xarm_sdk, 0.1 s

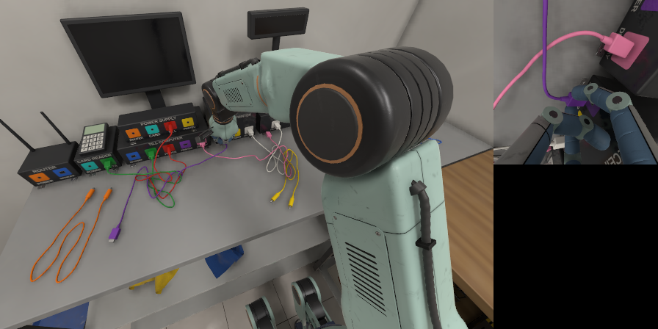R 624 68 42, 40 -6 -92, 91 -12 40, 23, tips 0 28 102, 13 -4 143, -16 2 146. Base. Head -21 47. Camera 90 182 490, 64 -24 -73, -35 -94 0
arm.set_servo_cartesian([623.8, 67.7, 41.6, 156.3, 0.2, 82.3])
arm.set_gripper_position(135)
arm.move_thumb(0.0, 28.4, 102.4)
arm.move_index(12.8, -4.2, 143.5)
arm.move_middle(-16.0, 1.9, 146.4)
base.move(0.0, 0.0, 0.0)
head.move(-20.6, 47.0)

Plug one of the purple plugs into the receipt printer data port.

arm.set_servo_cartesian([614.0, 67.2, 42.6, 156.3, 0.2, 82.3])
arm.set_gripper_position(44)
arm.move_index(4.3, -3.3, 140.3)
arm.move_middle(-6.5, -0.7, 142.3)
